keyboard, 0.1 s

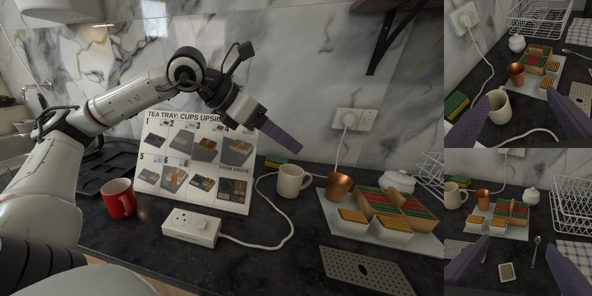R 438 150 49, 22 57 79, 96 0 -27, 90. L 145 152 369, 79 58 19, 23 0 -97, 90. Base. Head 45 26. Camera 404, 0 43 90, 100 0 0

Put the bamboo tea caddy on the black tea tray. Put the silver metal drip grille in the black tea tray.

R> d4 f7 w16 x3 L> d13 f13 s12 e3 j1 z3
